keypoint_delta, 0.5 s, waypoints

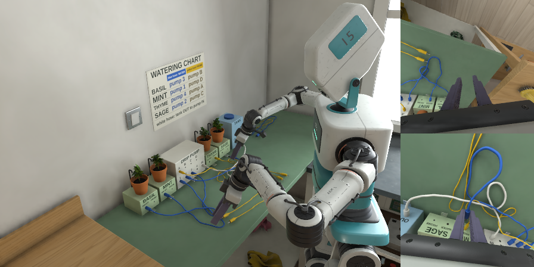R 124 895 1528, -37 91 17, -42 0 -91, 13. L 8 800 939, -46 88 8, -19 -1 -98, 31. Base. Camera 955, -3 44 90, 100 6 0

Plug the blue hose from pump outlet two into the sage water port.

R475517555511500507514500536 L500500500 B500500500
